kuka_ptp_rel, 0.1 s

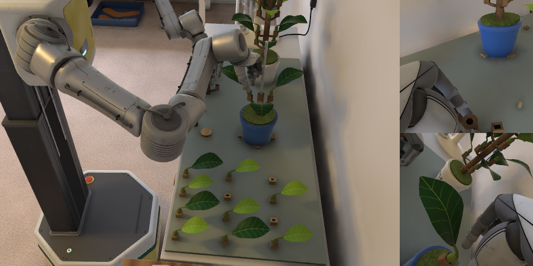R joints 63 47 -62 116 56 -61 13, 639 -49 213, 22 -9 -97, 41 91 1, 12, tips 15 31 134, 16 71 135, 7 47 74, -11 45 67. L joints 34 70 -70 126 33 -29 72, 505 179 66, -16 -44 -89, -94 34 0, 8, tips 15 -32 134, 17 -64 136, 7 -47 79, -11 -43 70. Torso joints 761. Base. Camera 509 -1104 998, -2 73 -68, 100 2 -1

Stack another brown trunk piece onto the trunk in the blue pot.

R: PTP_REL {A1 -0.63, A2 3.06, A3 1.09, A4 2.46, A5 2.96, A6 0.79, A7 -2.00}
R: GRIP(13.5)
R: SET_index({index_x 0.1, index_y 1.1, index_z 0.1})
R: SET_middle({middle_x 0.0, middle_y 0.2, middle_z 0.9})
L: GRIP(0.0)
L: SET_ring({ring_x 0.0, ring_y 0.0, ring_z -1.6})
